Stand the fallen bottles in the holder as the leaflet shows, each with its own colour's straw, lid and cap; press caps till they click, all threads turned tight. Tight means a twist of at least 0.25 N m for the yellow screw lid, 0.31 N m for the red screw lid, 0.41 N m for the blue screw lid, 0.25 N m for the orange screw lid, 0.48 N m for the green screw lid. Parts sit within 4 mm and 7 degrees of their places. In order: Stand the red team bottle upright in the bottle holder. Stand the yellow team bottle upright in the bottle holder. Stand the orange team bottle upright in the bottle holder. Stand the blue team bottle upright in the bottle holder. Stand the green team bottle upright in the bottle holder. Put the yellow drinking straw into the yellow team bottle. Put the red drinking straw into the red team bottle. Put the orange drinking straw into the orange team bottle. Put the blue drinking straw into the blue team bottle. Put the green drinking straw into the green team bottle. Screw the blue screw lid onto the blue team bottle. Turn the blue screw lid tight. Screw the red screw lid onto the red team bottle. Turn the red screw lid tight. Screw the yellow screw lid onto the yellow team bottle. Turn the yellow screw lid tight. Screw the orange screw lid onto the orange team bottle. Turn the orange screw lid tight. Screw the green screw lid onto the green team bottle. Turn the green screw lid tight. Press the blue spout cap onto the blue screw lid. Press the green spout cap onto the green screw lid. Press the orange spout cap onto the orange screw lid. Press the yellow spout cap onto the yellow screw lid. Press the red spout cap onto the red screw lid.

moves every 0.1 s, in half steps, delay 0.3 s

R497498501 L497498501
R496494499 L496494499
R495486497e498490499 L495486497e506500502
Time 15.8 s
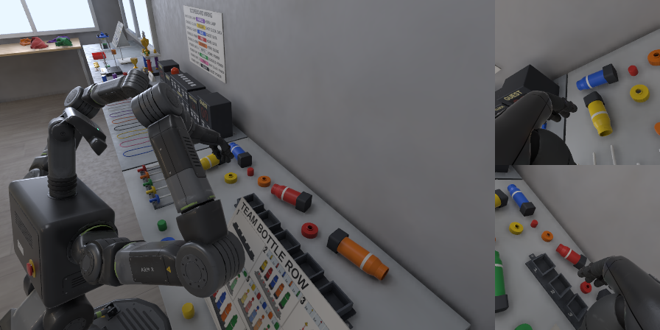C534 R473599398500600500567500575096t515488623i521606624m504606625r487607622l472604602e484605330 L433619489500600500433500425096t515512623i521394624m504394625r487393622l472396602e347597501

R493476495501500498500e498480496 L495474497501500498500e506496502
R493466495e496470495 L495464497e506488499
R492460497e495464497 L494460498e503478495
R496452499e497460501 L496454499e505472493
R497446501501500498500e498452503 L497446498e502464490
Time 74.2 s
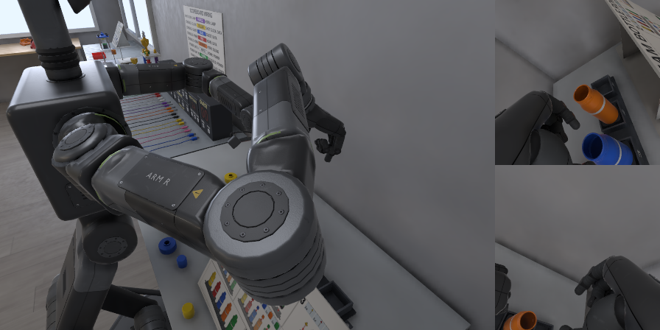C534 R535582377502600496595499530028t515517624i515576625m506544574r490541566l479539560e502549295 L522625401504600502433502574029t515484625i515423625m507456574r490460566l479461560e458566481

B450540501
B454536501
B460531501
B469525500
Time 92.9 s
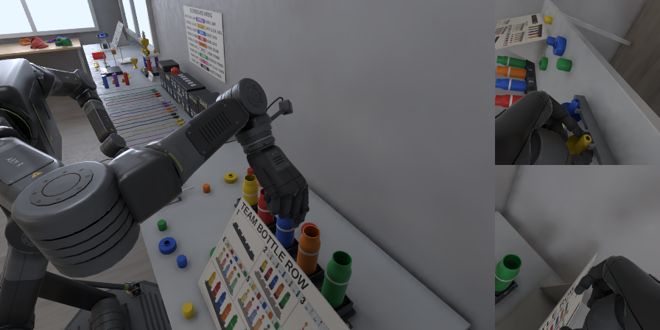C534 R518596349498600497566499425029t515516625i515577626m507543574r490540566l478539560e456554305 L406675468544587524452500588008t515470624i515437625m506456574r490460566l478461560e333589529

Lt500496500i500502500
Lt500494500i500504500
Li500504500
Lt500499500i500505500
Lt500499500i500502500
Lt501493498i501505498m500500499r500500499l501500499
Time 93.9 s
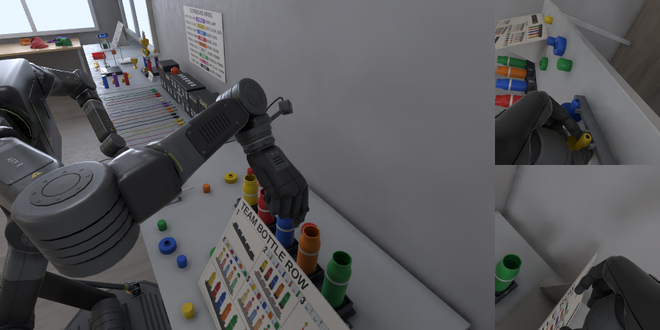C534 R518596349498600497566499425029t515516625i515577626m507543574r490540566l478539560e456554305 L406675468544587524452500588002t515466625i516441625m506456574r490460566l479461559e333588529

Lt501492498i501507498m500500497r500500497l500500498
L500492500t501494498i501505498m500500497r500500497l500500498
L500484500m500500497r500500497l500499498
L500478500m500500497r500499498
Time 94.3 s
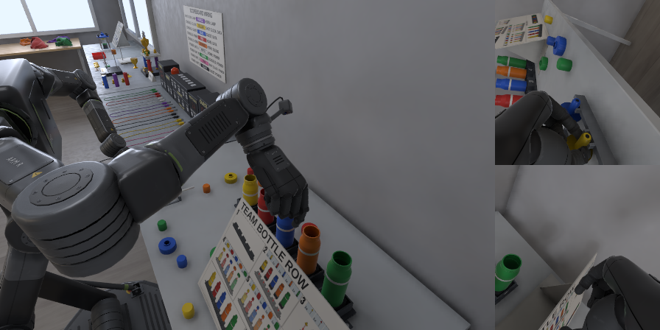C534 R518596349498600497566499425029t515516625i515577626m507543574r490540566l478539560e456554305 L406675468544587524452500588001t515465624i516441625m506456570r490460562l479461555e333588529

L497478501l500499499
L497486501
hold
hold
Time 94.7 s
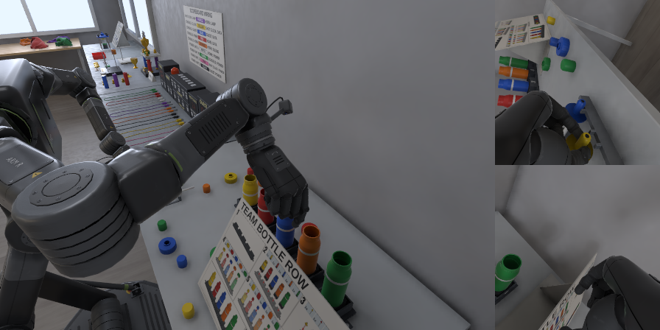C534 R518596349498600497566499425029t515516625i515577626m507543574r490540566l478539560e456554305 L406672468544587524452500588002t515465624i516440625m507456566r491459559l479460553e333587529

L510466499498496499500
L524432497493490501500
L549414495484482500500
L568422492476476503500
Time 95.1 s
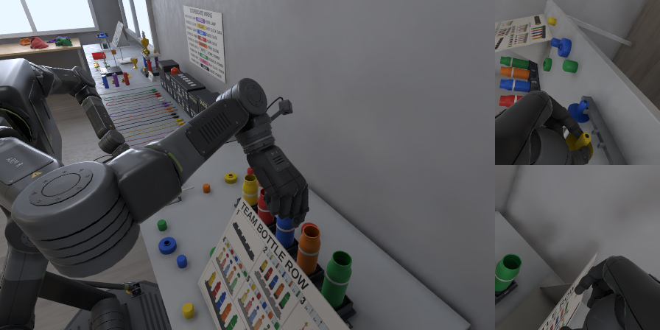C534 R518596349498600497566499425029t515516625i515577626m507543574r490540566l478539560e456554305 L406671468544587524452500588002t515465624i516440625m507456566r491459558l479459553e333586530

L581432490471472503500
L584440489470472504500e554488502
L578446490470472504500e553490499
L577450492470472504500
